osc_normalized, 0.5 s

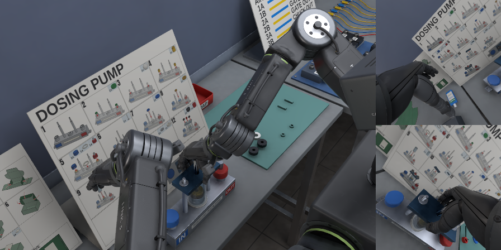R 450 45 150, 0 0 -100, 100 1 0, 49, tips 13 8 105, 18 69 105, 3 69 105, -11 70 102, -23 72 92. L 438 278 302, 0 0 -100, -100 0 0, 81, tips 13 10 103, 18 -89 104, 3 -90 105, -11 -90 102, -24 -88 86. Base. Camera -7 587 934, 50 -56 -66, -76 -65 -2

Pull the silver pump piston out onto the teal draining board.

[-0.005, -0.001, 0.248, 0.000, 0.000, 0.000, 0.14, 0.000, 0.000, 0.000, 0.000, 0.000, 0.000, 0.000, 0.000, 0.000, 0.000, 0.000, 0.000, 0.000, 0.000, 0.000, 0.000, 0.000, 0.000, 0.000, 0.000, 0.000, -1.00, 0.000, 0.000, 0.000, 0.000, 0.000, 0.000, 0.000, 0.000, 0.000, 0.000, 0.000, 0.000, 0.000, 0.000, 0.000, 0.000, 0.000, 0.000]
